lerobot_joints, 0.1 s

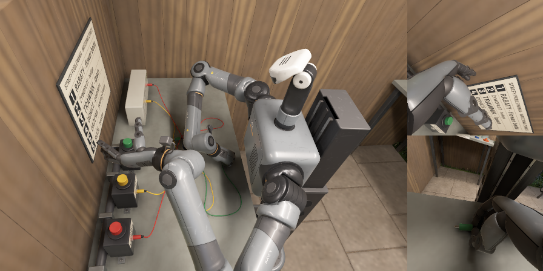R joints 70 59 -96 128 -76 80 99, 190 -140 1, -2 -35 -94, -97 25 -7, 0, tips 17 34 108, 25 54 110, 6 43 75, -13 40 67. L joints 37 63 -1 127 -125 60 -38, 547 96 415, 52 -85 8, -80 -46 39, 96, tips 17 13 122, 29 -106 123, 6 -107 125, -18 -107 121. Torso joints 585. Base. Camera 352 567 931, -5 -68 -73, -100 1 6
{"right_j1.pos": 70.2, "right_j2.pos": 59.4, "right_j3.pos": -95.8, "right_j4.pos": 128.3, "right_j5.pos": -76.1, "right_j6.pos": 80.4, "right_j7.pos": 99.1, "right_grip.pos": 0, "right_thumb_x.pos": 17.1, "right_thumb_y.pos": 34.4, "right_thumb_z.pos": 107.8, "right_index_x.pos": 24.5, "right_index_y.pos": 53.9, "right_index_z.pos": 109.9, "right_middle_x.pos": 5.6, "right_middle_y.pos": 43.4, "right_middle_z.pos": 74.8, "right_ring_x.pos": -13.1, "right_ring_y.pos": 40.3, "right_ring_z.pos": 66.7, "left_j1.pos": 36.9, "left_j2.pos": 62.9, "left_j3.pos": -0.7, "left_j4.pos": 127.3, "left_j5.pos": -125.1, "left_j6.pos": 59.9, "left_j7.pos": -37.7, "left_grip.pos": 100, "left_thumb_x.pos": 16.8, "left_thumb_y.pos": 12.7, "left_thumb_z.pos": 121.9, "left_index_x.pos": 29.1, "left_index_y.pos": -106.0, "left_index_z.pos": 123.5, "left_middle_x.pos": 5.6, "left_middle_y.pos": -106.9, "left_middle_z.pos": 124.6, "left_ring_x.pos": -18.0, "left_ring_y.pos": -107.0, "left_ring_z.pos": 121.0, "t1.pos": 584.7, "forward.pos": 0.0, "left.pos": 0.0, "turn_left.pos": 0.0}

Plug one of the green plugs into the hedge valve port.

{"right_j1.pos": 70.2, "right_j2.pos": 59.3, "right_j3.pos": -95.9, "right_j4.pos": 128.3, "right_j5.pos": -76.1, "right_j6.pos": 80.4, "right_j7.pos": 99.1, "right_grip.pos": 0, "right_thumb_x.pos": 18.1, "right_thumb_y.pos": 35.4, "right_thumb_z.pos": 106.8, "right_index_x.pos": 24.5, "right_index_y.pos": 50.9, "right_index_z.pos": 107.9, "right_middle_x.pos": 5.6, "right_middle_y.pos": 43.2, "right_middle_z.pos": 74.5, "right_ring_x.pos": -13.1, "right_ring_y.pos": 40.3, "right_ring_z.pos": 66.8, "left_j1.pos": 36.9, "left_j2.pos": 62.9, "left_j3.pos": -0.7, "left_j4.pos": 127.3, "left_j5.pos": -125.1, "left_j6.pos": 59.9, "left_j7.pos": -37.7, "left_grip.pos": 100, "left_thumb_x.pos": 16.8, "left_thumb_y.pos": 12.6, "left_thumb_z.pos": 122.0, "left_index_x.pos": 29.1, "left_index_y.pos": -105.9, "left_index_z.pos": 123.5, "left_middle_x.pos": 5.6, "left_middle_y.pos": -106.9, "left_middle_z.pos": 124.6, "left_ring_x.pos": -18.0, "left_ring_y.pos": -107.0, "left_ring_z.pos": 121.0, "t1.pos": 584.7, "forward.pos": 0.0, "left.pos": 0.0, "turn_left.pos": 0.0}
